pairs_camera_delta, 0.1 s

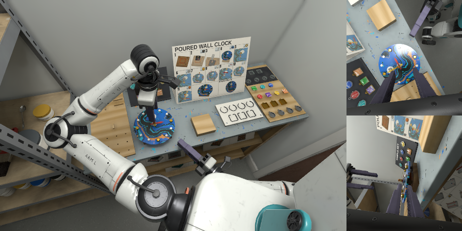R 34 125 737, -72 -60 35, -4 53 85, 15. L -80 -11 650, -2 53 85, -10 84 -53, 50. Base. Camera 744, 4 -53 -85

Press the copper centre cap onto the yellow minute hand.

R: rotation rx=+0.1 ry=-0.1 rz=-0.1 grip=+25 | L: position x=+2 y=+9 z=-7 rotation rx=+0.0 ry=-0.8 rz=+0.5 | base forward=+0 left=+0 turn_left=+0.0
